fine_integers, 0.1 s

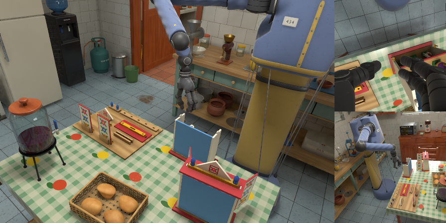R 492 -414 210, 10 17 -98, 41 89 19, 37, tips 0 -31 176, 15 30 178, -15 29 178. Base. Camera 1488 8 880, -74 -40 -55, -50 86 6
49194,-41401,21027,6587,29943,2871,3736,0,-3061,17650,1517,2957,17821,-1517,2893,17842,0,0,0

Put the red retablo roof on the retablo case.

49811,-46199,19962,1833,30936,2546,3732,0,-3073,17647,1517,2992,17853,-1517,2905,17836,5,-6,2
